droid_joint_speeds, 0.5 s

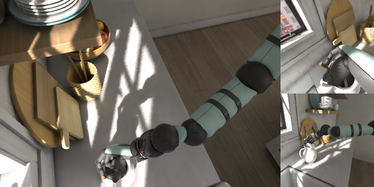R joints -113 29 59 27 -37 71, -201 690 188, -53 54 -65, 80 58 -16, 1, tips 15 34 108, 21 54 110, 5 45 62, -12 43 56, -28 40 51. Torso joints 552. Base. Camera -353 620 860, 52 -14 -84, -26 -97 0

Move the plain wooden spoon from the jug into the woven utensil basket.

[0.00, 0.00, 0.00, 0.00, 0.00, 0.00, 0.84, 0.000, -0.018, 0.000, 0.003, 0.024, 0.000, 0.000, -0.001, 0.016, 0.000, -0.007, 0.016, 0.001, -0.007, 0.014, 0.000, 0.000, 0.000, 0.000]
